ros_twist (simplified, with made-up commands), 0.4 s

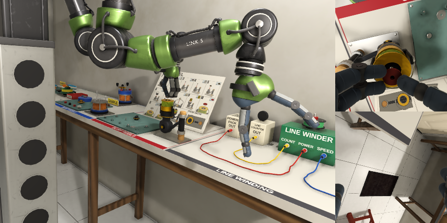R 235 -556 185, 19 -55 -82, 46 -68 56, 126, tips 0 -75 146, 12 74 147, -12 74 147. L 479 5 165, 1 5 -100, 31 95 5, 13, tips 0 16 129, 12 -14 131, -12 -14 131. Base. Camera -327 -747 338, 72 67 -21, 69 -72 7

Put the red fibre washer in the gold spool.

right_twist: {linear: {x: 0.000, y: 0.000, z: 0.000}, angular: {x: 0.00, y: 0.00, z: 0.00}}
right_gripper: {position: 0.126}
right_thumb: {thumb_x: 0.000, thumb_y: 0.000, thumb_z: 0.000}
right_index: {index_x: 0.000, index_y: 0.000, index_z: 0.000}
right_middle: {middle_x: 0.000, middle_y: 0.000, middle_z: 0.000}
left_twist: {linear: {x: 0.000, y: 0.001, z: -0.003}, angular: {x: 0.02, y: 0.01, z: -0.01}}
left_gripper: {position: 0.000}
left_thumb: {thumb_x: 0.000, thumb_y: 0.000, thumb_z: 0.000}
left_index: {index_x: 0.000, index_y: 0.000, index_z: 0.000}
left_middle: {middle_x: 0.000, middle_y: 0.000, middle_z: 0.000}
cmd_vel: {linear: {x: 0.000, y: 0.000}, angular: {z: 0.000}}
